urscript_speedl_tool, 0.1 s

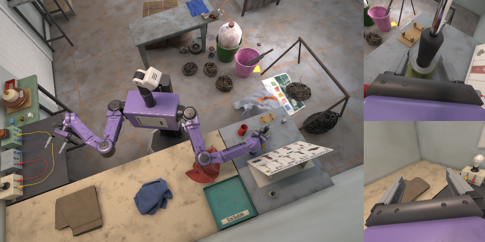R -877 1169 358, -35 10 -93, -93 -4 35, 94. L 478 1408 526, 59 52 62, 73 0 -69, 66. Base. Camera 1488, -7 91 41, 100 8 0

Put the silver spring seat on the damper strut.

speedl(in_tool([0.000, 0.000, 0.000, 0.00, 0.00, 0.00]), a=5) # right
rq_move(0) # right
speedl(in_tool([-0.003, 0.003, -0.003, 0.00, 0.00, 0.00]), a=5) # left
rq_move(54) # left
set_base([0.000, 0.000, 0.00])
